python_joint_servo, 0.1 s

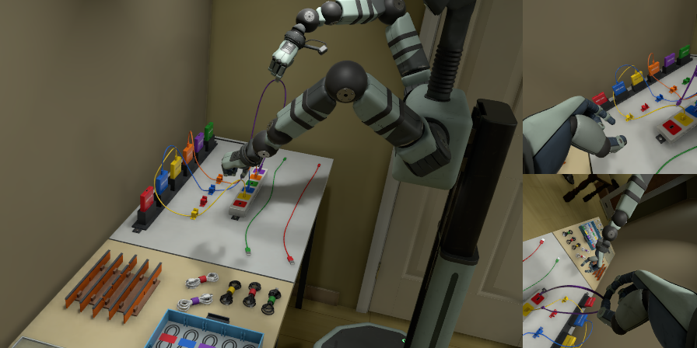R joints 151 26 45 96 18 -38 -81, 515 -55 448, 33 -3 -95, 13 99 2, 0, tips 16 34 91, 18 44 92, 5 38 53, -9 36 47. L joints 136 24 11 108 -7 4 -6, 558 155 223, -1 -45 -89, -100 0 1, 13, tips 13 -21 104, 13 -58 105, 5 -37 63, -8 -34 56. Torso joints 769. Base. Camera 216 1481 945, 18 -87 -46, -96 -25 10
right.servo_j([2.644, 0.447, 0.789, 1.679, 0.319, -0.658, -1.421])
right.gripper.move(0.000)
right.move_thumb(0.016, 0.034, 0.091)
right.move_index(0.018, 0.044, 0.092)
right.move_middle(0.005, 0.038, 0.053)
right.move_ring(-0.009, 0.036, 0.047)
left.servo_j([2.370, 0.418, 0.187, 1.886, -0.116, 0.074, -0.101])
left.gripper.move(0.013)
left.move_thumb(0.013, -0.021, 0.104)
left.move_index(0.013, -0.058, 0.105)
left.move_middle(0.005, -0.037, 0.063)
left.move_ring(-0.008, -0.034, 0.056)
torso.move(0.769)
base.move(0.000, 0.000, 0.000)

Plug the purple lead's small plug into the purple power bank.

right.servo_j([2.636, 0.413, 0.785, 1.549, 0.281, -0.824, -1.512])
right.move_thumb(0.016, 0.040, 0.087)
right.move_index(0.017, 0.038, 0.088)
right.move_middle(0.005, 0.038, 0.052)
left.gripper.move(0.014)
left.move_index(0.012, -0.058, 0.106)
left.move_middle(0.005, -0.036, 0.062)
left.move_ring(-0.008, -0.033, 0.056)
